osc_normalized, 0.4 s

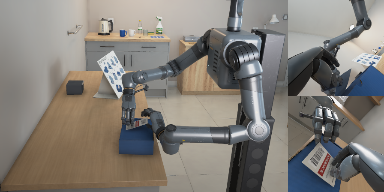R 521 38 903, 0 4 -100, 6 100 4, 10, tips 17 33 124, 25 60 124, 6 60 124, -14 61 121. L 434 67 930, 53 -76 -36, -4 41 -91, 31, tips 16 -23 123, 26 -70 125, 6 -70 124, -15 -70 121. Base. Camera 483 1374 1519, -2 -94 -34, -100 1 3

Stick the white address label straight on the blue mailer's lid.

[-0.004, -0.002, -0.054, 0.000, 0.000, 0.000, 0.78, 0.000, 0.000, 0.000, 0.000, 0.000, 0.000, 0.000, 0.000, 0.000, 0.000, 0.000, 0.000, 0.000, -0.006, -0.037, 0.085, 0.056, 0.008, 0.36, 0.005, 0.000, 0.007, 0.000, 0.000, 0.000, 0.000, 0.000, 0.000, 0.000, 0.000, 0.000, 0.000, 0.000, 0.000]
